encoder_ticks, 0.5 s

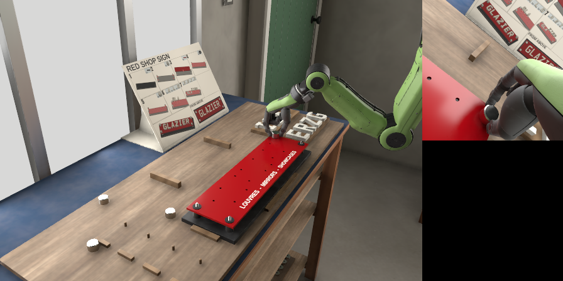R joints 5 9 123 -93 14, 475 -208 66, 0 0 -100, 98 -22 0, 6, tips 7 32 124, 21 62 125, 7 45 70, -10 41 62. Torso joints 739. Base. Camera 408 878 579, 22 -86 -45, -97 -25 1
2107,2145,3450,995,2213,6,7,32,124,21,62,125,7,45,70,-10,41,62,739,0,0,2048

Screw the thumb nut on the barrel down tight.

2107,2145,3450,995,2212,12,14,28,124,15,68,125,7,45,69,-10,41,62,739,0,0,2048
